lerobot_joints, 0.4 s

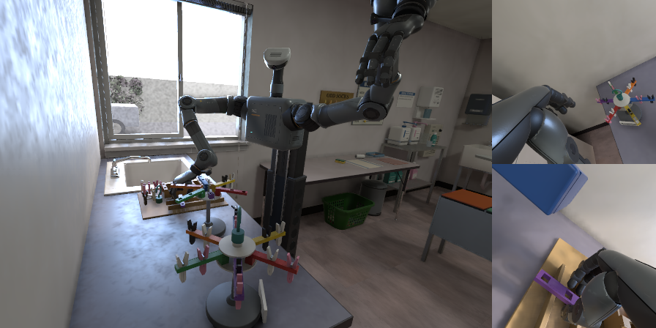R joints 80 50 -120 118 25 -73 136, 512 -127 46, 6 -4 -100, 92 -38 7, 27, tips 16 25 124, 25 68 124, 6 68 125, -13 40 66. L joints 30 100 18 74 94 -101 -5, 441 606 580, 0 0 -100, -100 0 0, 96, tips 17 13 122, 29 -106 123, 6 -107 125, -18 -107 121. Torso joints 770. Base. Camera 1023 818 535, -67 -69 -28, -73 68 6
{"right_j1.pos": 80.5, "right_j2.pos": 50.3, "right_j3.pos": -119.8, "right_j4.pos": 118.1, "right_j5.pos": 25.3, "right_j6.pos": -73.0, "right_j7.pos": 136.2, "right_grip.pos": 28, "right_thumb_x.pos": 16.4, "right_thumb_y.pos": 25.1, "right_thumb_z.pos": 124.0, "right_index_x.pos": 25.5, "right_index_y.pos": 68.4, "right_index_z.pos": 124.3, "right_middle_x.pos": 5.6, "right_middle_y.pos": 68.1, "right_middle_z.pos": 125.0, "right_ring_x.pos": -13.1, "right_ring_y.pos": 39.8, "right_ring_z.pos": 66.1, "left_j1.pos": 29.6, "left_j2.pos": 100.4, "left_j3.pos": 17.9, "left_j4.pos": 74.0, "left_j5.pos": 94.1, "left_j6.pos": -100.9, "left_j7.pos": -5.4, "left_grip.pos": 100, "left_thumb_x.pos": 16.9, "left_thumb_y.pos": 12.6, "left_thumb_z.pos": 122.0, "left_index_x.pos": 29.1, "left_index_y.pos": -106.0, "left_index_z.pos": 123.5, "left_middle_x.pos": 5.6, "left_middle_y.pos": -106.9, "left_middle_z.pos": 124.6, "left_ring_x.pos": -18.0, "left_ring_y.pos": -107.0, "left_ring_z.pos": 121.0, "t1.pos": 770.5, "forward.pos": 0.0, "left.pos": 0.0, "turn_left.pos": 0.0}

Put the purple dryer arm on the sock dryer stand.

{"right_j1.pos": 81.3, "right_j2.pos": 49.7, "right_j3.pos": -121.0, "right_j4.pos": 117.8, "right_j5.pos": 25.4, "right_j6.pos": -72.4, "right_j7.pos": 137.2, "right_grip.pos": 26, "right_thumb_x.pos": 16.4, "right_thumb_y.pos": 27.1, "right_thumb_z.pos": 124.0, "right_index_x.pos": 25.5, "right_index_y.pos": 67.4, "right_index_z.pos": 124.8, "right_middle_x.pos": 5.6, "right_middle_y.pos": 66.1, "right_middle_z.pos": 124.9, "right_ring_x.pos": -13.2, "right_ring_y.pos": 39.9, "right_ring_z.pos": 65.8, "left_j1.pos": 30.1, "left_j2.pos": 100.8, "left_j3.pos": 17.1, "left_j4.pos": 73.8, "left_j5.pos": 94.5, "left_j6.pos": -100.7, "left_j7.pos": -5.5, "left_grip.pos": 100, "left_thumb_x.pos": 16.8, "left_thumb_y.pos": 12.6, "left_thumb_z.pos": 122.0, "left_index_x.pos": 29.1, "left_index_y.pos": -106.0, "left_index_z.pos": 123.5, "left_middle_x.pos": 5.6, "left_middle_y.pos": -106.9, "left_middle_z.pos": 124.6, "left_ring_x.pos": -18.0, "left_ring_y.pos": -107.0, "left_ring_z.pos": 121.0, "t1.pos": 769.4, "forward.pos": 0.0, "left.pos": 0.0, "turn_left.pos": 0.0}
